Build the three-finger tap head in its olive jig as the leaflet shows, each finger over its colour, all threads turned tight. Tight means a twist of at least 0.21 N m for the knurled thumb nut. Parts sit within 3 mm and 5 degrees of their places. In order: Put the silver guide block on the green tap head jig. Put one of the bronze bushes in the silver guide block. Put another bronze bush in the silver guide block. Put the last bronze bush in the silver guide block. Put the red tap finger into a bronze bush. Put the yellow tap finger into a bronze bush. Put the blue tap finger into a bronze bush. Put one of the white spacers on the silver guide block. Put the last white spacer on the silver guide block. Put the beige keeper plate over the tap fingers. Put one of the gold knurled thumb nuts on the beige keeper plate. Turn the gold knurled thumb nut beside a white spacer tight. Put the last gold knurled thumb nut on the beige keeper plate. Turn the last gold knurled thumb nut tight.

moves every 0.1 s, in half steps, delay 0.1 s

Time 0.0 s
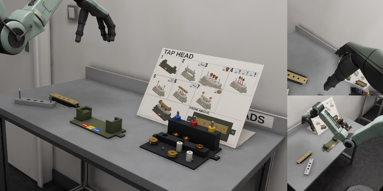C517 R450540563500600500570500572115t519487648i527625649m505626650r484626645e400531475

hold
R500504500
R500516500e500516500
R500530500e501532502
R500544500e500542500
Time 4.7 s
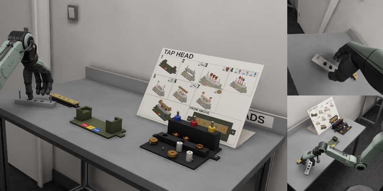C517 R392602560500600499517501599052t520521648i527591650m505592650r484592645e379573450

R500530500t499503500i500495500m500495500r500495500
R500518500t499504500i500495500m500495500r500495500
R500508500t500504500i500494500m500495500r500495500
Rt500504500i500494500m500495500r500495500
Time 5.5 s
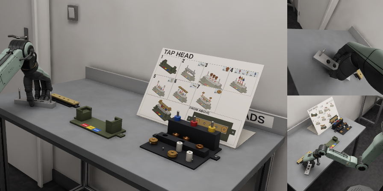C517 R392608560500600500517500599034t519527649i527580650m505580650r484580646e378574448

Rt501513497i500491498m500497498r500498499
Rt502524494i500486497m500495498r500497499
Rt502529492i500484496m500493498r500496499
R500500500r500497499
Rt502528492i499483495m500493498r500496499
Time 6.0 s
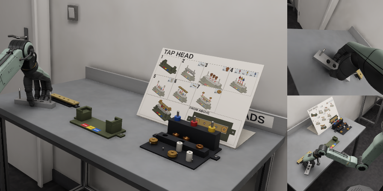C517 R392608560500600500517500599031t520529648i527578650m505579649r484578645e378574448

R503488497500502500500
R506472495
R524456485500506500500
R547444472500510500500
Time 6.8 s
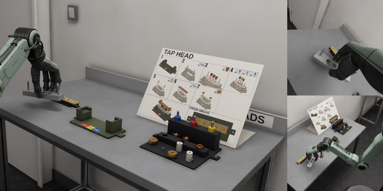C517 R405594551500600500526500596030t520529649i527579650m505578650r483577645e381575446

R577470449497512500500
R579474448497512500500t500528492r501496499
R581478448499512498500
R580482449499512498500
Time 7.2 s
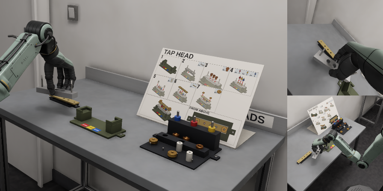C517 R422588540499600500535500594030t520529649i527579650m505578650r484577646e384575443

R581484448499512498500
R581486448500514500500
R581492448499514498500
R581498448499512498500
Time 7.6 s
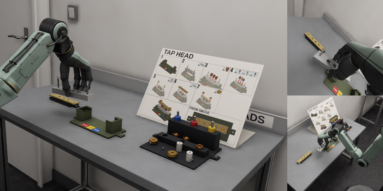C517 R440585528499600501544500590030t520529649i527579650m505578650r484577646e388575441

R578504450499512498500
R575512453499514498500
R562520459499512498500
R547526469499510498500
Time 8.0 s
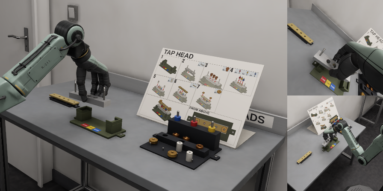C517 R457586517499600500553500585030t520529649i527579650m505578650r484577646e392574440

R529526481
R514522491500504500500
R505512496
hold
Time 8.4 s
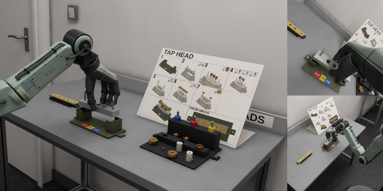C517 R465592512499600500557500582030t520529649i527579650m505578650r484577646e392575437

hold
hold
R500502500500500497500
R500506500500502497500
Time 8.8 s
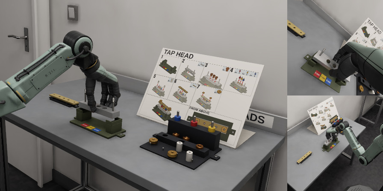C517 R465593512500600500557500582030t520529649i527579650m505578650r484577646e392575437

R499508498
R499506498
R502506499
R502506499
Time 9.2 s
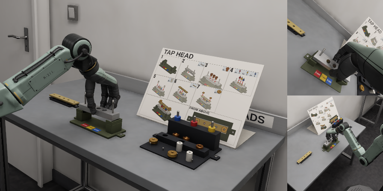C517 R465595512500600500558500582030t520529649i527579650m505578650r484577646e391575436

R500506500
R500506500t499528492
R500508500
R500508500
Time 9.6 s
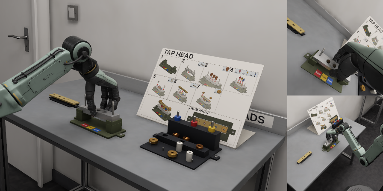C517 R465597512501600500558500582030t520529649i527578650m505578650r484577646e390575436

R500504500
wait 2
R500504500t499519495i500489497m501495498r500497499
Rt500504499i500497499m500499499r500499500
Rt500499500i500501500m500501500r500501500
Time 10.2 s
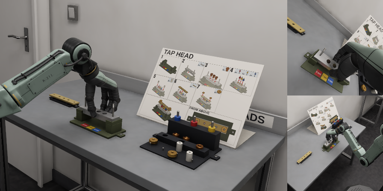C517 R465598512501600500558499581031t519529649i527579650m505578650r484577646e390575435

R500502500
R500488500i500501500m500501500r500501500
R500468500t500499500i500501500m500501500r500502500
R503448497t500497500i500504500m500504500r500504500
R506436495t500494500i500508500m500508500r500510500
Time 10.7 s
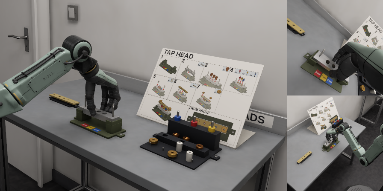C517 R465595512501600500558500582035t519527649i527581650m505580650r484579646e391575436

R509438495t500492500i500510500m500511500r500511500
R510446497t500492500i500510500m500511500r500512500
R509460495498502501500t500496500
R507470496
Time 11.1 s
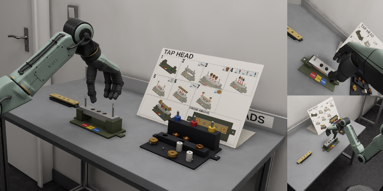C517 R467582511501600500558499582054t519519649i527591650m505592650r484592646e397573440

R503484497
R500494500
R500500500
hold
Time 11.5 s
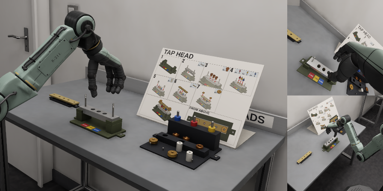C517 R468577511500600500559500581059t519517649i527594650m505595650r484595646e399572442

hold
Rt500497501i500505501m500494498r500499499
Rt500488501i497515501m501475485r500483493
Rt500479501i495522500m502461463r501460472
Rt500476498i494520498m502468454r502458450
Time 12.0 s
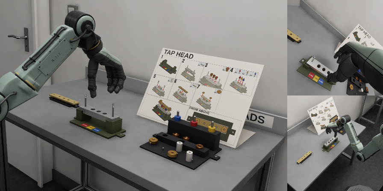C517 R468577511500600500559500581063t519509650i525606652m506576639r483583641e399572442

Rt501482497i496514497m502485463r505475449
Ri498508498m501497479
Rt500496499m501499490r500498489
Rm500500495r500500494
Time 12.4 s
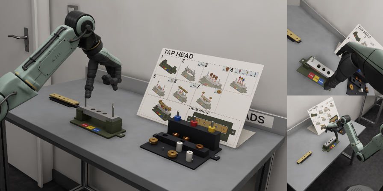C517 R468577511500600500559500581082t520487647i520625649m508553593r487548585e399572442

Rr500501495
R502500499t500506501i500498500
R515496493500506500500t500510501i500495501
R533494483500516500500t500512501i500493501
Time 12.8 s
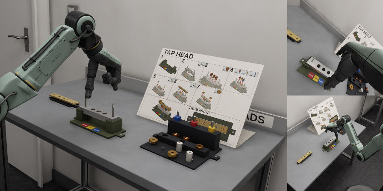C517 R468577510500600500559500581078t520490648i520623649m508553590r487548580e399572442

R555494470500524500500t500511500i500491501
R575496461500528500500t500510500i500490501
R584500457500528500500t499510500i499490500
R582504455500528500500t500509497i499490500
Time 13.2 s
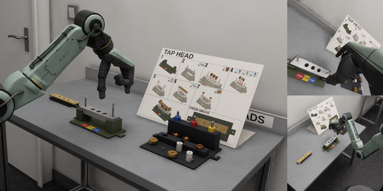C517 R481577503500600500573500569058t520505649i520611650m508553590r487548580e404571442

R581504456499528498500t501510490i500490496
R581506456499526498500t502511484i501490491
R582508458500526497500i501490486
R582510458500526497500t501506490i502491485
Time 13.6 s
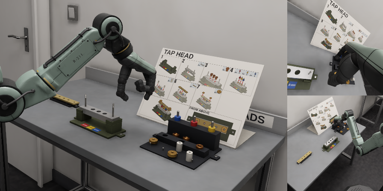C517 R500578493499600500585501552036t521519636i520596643m508553590r487548580e412568442

R581512456499526498500t501507495i502491490
R581514456499526498500t501507496i500500502m500500499
R579516458499526498500t501510497i500497504m500500497r500500497
R580518459500526497500t500498500i501498498m501500500r500500501
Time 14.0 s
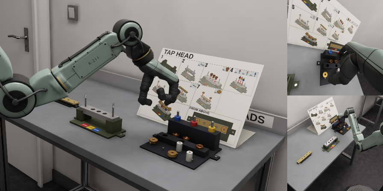C517 R515580485499600500593501537025t522526629i522588633m508553590r487548580e420565441

R580520459500528497500t500498501i501499495m500500501r500500501
R578524459500528497500i500501496
R578530459500526497500t500499500i500498499
R575534461499526498500t500504499i501492498m500500498r500500498
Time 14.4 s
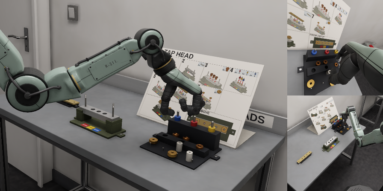C517 R535586474499600500599501514024t522527629i522587630m508553589r487548580e429560441

R562534469499524498500t500501500i500499500m500500501r500500499
R545534479500518497500m500500501r500500501
R527528485500514497500m500500501r500500501
R515520493500510497500t500499500i500501500
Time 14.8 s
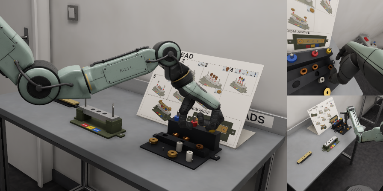C517 R547593468499600500600501498021t522528629i522585630m508553590r487548580e436554441

R506512498
hold
hold
hold
R500516500t500503500i500497500
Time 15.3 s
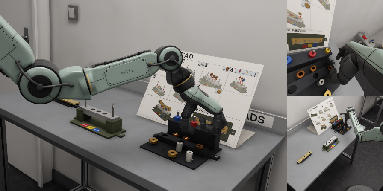C517 R549595467500600501600500495022t522528629i522585630m508553590r487548580e437554441

R502532499t500505500i501495500
R502540499
R502540499499500498500i501495500
R500532500i500496500
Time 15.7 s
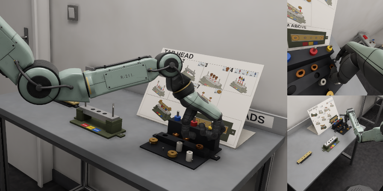C517 R549600467500600500600500495017t522531629i523582630m508553590r487548580e437554441

R498518501t500501500i500496500
R500506500t500502500i500496500
R500502500t500503500i501496500
Rt500504500i501495500
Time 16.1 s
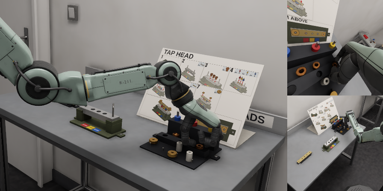C517 R549606467500600500600500495012t522534629i524576630m508552590r487548580e436555441

Rt500504500i501495500
Rt500503500i500496500
Rt500500499i500498499
Rt501504497i501495497m500500497r500500497
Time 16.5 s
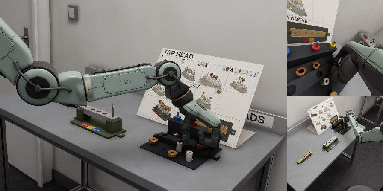C517 R549606467500600500600500495007t522537630i524573631m508552590r487548580e436555441

Rt501508495i502491495m500499496r500500496
Rt501510496m500500496
Rt500511496i501489495m500500496r500500497
Rm500500496r500500497
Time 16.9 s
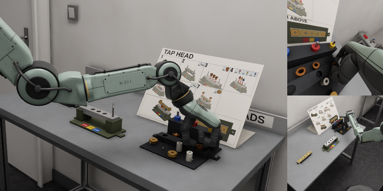C517 R549606467500600500600500495007t523536629i525572631m508552586r487548576e436555440

Ri502489495m500500496r500500497
Rm500500496r500501497
Rm500500496r500501497
hold
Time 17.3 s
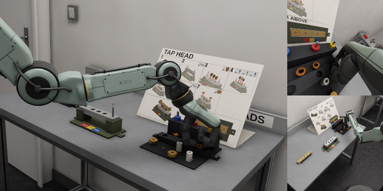C517 R549606467500600500600500495007t523537629i524572631m508552581r487549573e436555441

Rm500501497r500501497
hold
R500496500
R500492500m500501499r500502499
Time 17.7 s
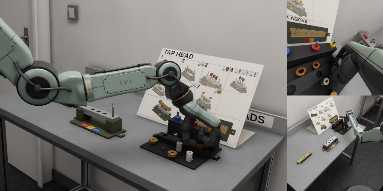C517 R549606467500600500600500495007t522537629i524572631m508553577r487550569e436555441

R500486500
R500484500
R500482500
R500480500
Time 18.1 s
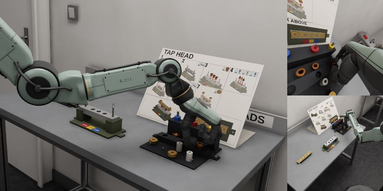C517 R549604467500600500600500495007t522537629i524572631m508554576r487552568e436555441

R498476501
R493474504498496501500
R475468513500486500500
R454464523500476500500
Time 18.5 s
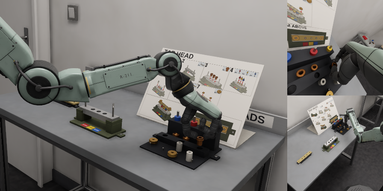C517 R549599467500600500600500496007t522537629i524572631m508554576r487552568e436554441

R437454531501468502500
R425446539500466503500
R418446542500464503500
R416448543501464502500
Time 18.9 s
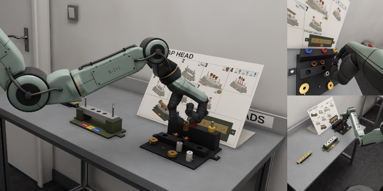C517 R536589474501600500598499518007t522537629i524572631m508554576r487552568e429560440

R418448542501466502500
R416450543500466503500
R415456545500464503500
R412460545500464503500
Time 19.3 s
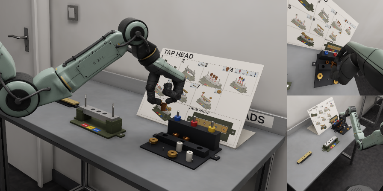C517 R520578482501600500592499540007t522537629i524572631m508554576r487552568e422564441

R411466546500464503500
R409472547500462503500
R409484547500462503500
R411496546500462503500
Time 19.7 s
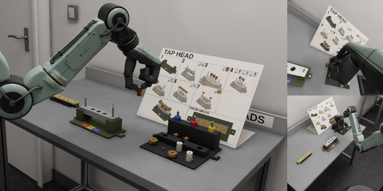C517 R498569493501600500575499566007t522537629i524572631m508554576r487552568e417566442

R415516545501462504500
R420536541501464504500
R433558535500468503500
R448572528501474502500
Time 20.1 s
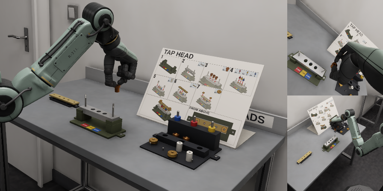C517 R480572502501600500554500584007t522537629i524572631m508554576r487552568e409569442

R466572518501482502500
R481562508501488502500
R490546503
R494530502500498500500
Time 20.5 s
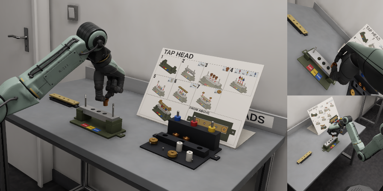C517 R471587507500600499541501591007t522537629i524572631m508554576r487552568e400573439

R497516503500498500500
hold
hold
hold
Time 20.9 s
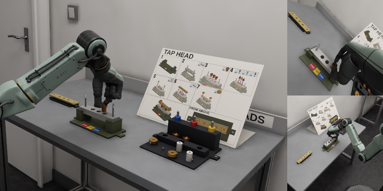C517 R470592507500600500539500592007t522537629i524572631m508554576r487552568e398573438

R502500499
R503506500502500499500
R503510500
R502510499
R500508500
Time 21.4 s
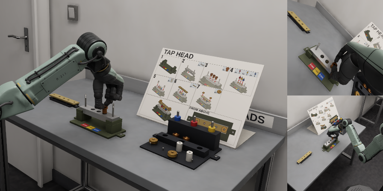C517 R471593507500600500539500592007t522537629i524572631m508554576r487552568e398574437

R500510500
R500510500
R500510500
R500510500
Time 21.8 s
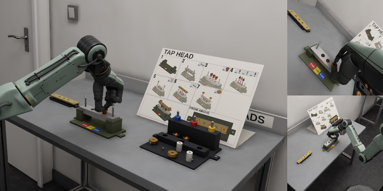C517 R471595507500600500539500592007t522537629i524572631m508554576r487552568e397574437

R500510500
R500508500
hold
hold
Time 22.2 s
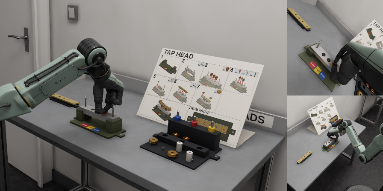C517 R471597507500600500539500592007t522537629i524572631m508554576r487552568e396574436

hold
Rt501505497i501494497
R500502500t500499500i500499500
Ri500501500
R499496498
R500478497500504500500t500499500i500502500
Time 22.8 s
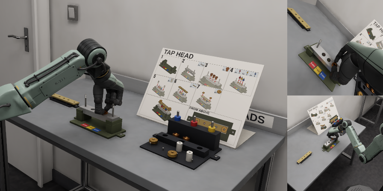C517 R471597507500600500539500592008t523536629i524572631m508554576r487552568e396574436

R503458497500512500500t500498500i500502500
R510450497500522500500t500496500i499506500m500499506r500498505
R517450496500530500500t500493499i499509499m500499507r500499506
R523460494500534500500t500492501i499510499m500500507r500499506
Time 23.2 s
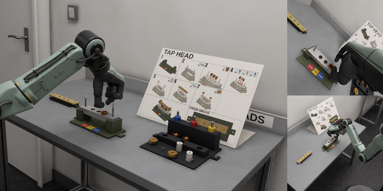C517 R472590506501600500548499588012t523533629i524575631m508554577r487552569e397574437

R528472490500536500500t500496500i499506500m500500507r500499506
R531482487500536500500i499503500m500499506r500498505
R532486489500534500500t500501499r500498504
R535492489500534500500m500500502
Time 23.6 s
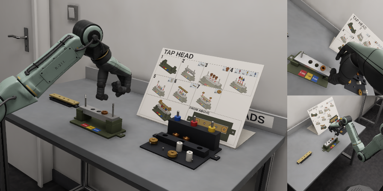C517 R477583505500600501567499574023t523527629i523584631m508553586r487550577e400573440

R537498488500536500500
R538502486499536498500m500500501
R540504485499534498500
R540506485500534500500
